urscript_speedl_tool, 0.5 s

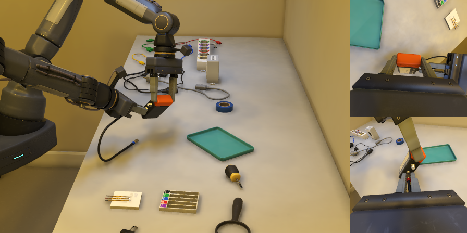R -102 677 1584, 65 50 58, 61 11 -78, 10. L -35 645 1600, -4 94 -34, -74 -26 -62, 59. Camera 809, 0 40 91, 100 0 0

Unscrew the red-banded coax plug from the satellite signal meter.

speedl(in_tool([0.000, 0.004, 0.000, -0.55, 0.00, -2.07]), a=5) # right
rq_move(254) # right
speedl(in_tool([0.000, 0.000, 0.000, 0.00, 0.00, 0.00]), a=5) # left
rq_move(140) # left
